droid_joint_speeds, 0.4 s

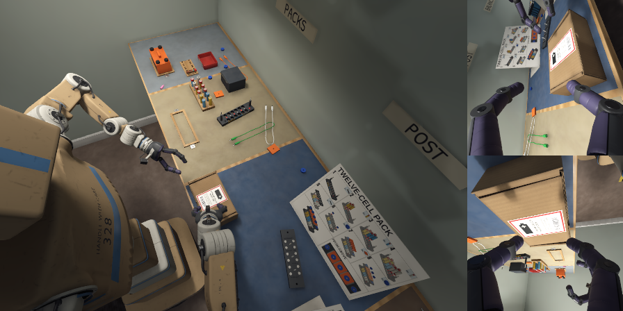R joints 69 31 -80 110 -58 -17 -7, 382 -41 993, 18 56 -81, -96 29 -1, 59, tips 0 -38 146, 0 38 147. L joints 24 70 -78 126 15 -2 66, 343 166 1008, 58 -76 -30, -47 -1 -88, 59, tips 0 38 146, 0 -38 147. Torso joints 603. Base. Camera 322 -319 1869, 24 44 -86, 90 -44 3

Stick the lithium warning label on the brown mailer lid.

[-0.04, 0.72, 0.24, 0.40, 0.08, 0.07, 0.18, 0.53, 0.000, 0.000, 0.000, 0.000, 0.000, 0.000, 0.00, 0.00, 0.00, 0.00, 0.00, 0.01, 0.00, 0.53, 0.000, 0.000, 0.000, 0.000, 0.000, 0.000, 0.000, 0.000, 0.000, 0.000]
